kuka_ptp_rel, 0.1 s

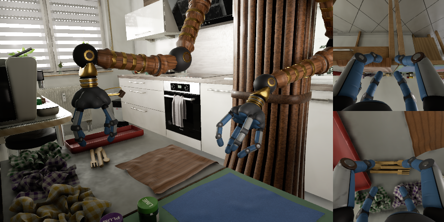R joints -19 30 21 72 -10 -99 -30, 753 -161 847, 0 0 -100, 87 50 0, 107, tips 0 -64 179, 63 0 179, 0 63 179, -63 0 179. L joints -8 -44 -10 121 -28 -36 -16, 386 157 788, 70 0 -71, -50 71 -49, 56, tips 0 38 179, 38 0 179, 0 -38 179, -37 0 179. Torso joints 493. Base. Camera 1007 630 1100, -58 -79 -22, -80 60 -5

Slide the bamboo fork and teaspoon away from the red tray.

R: PTP_REL {A1 0.07, A2 -0.13, A3 0.00, A4 -0.49, A5 0.06, A6 0.61, A7 0.02}
R: GRIP(107.7)
L: GRIP(56.1)
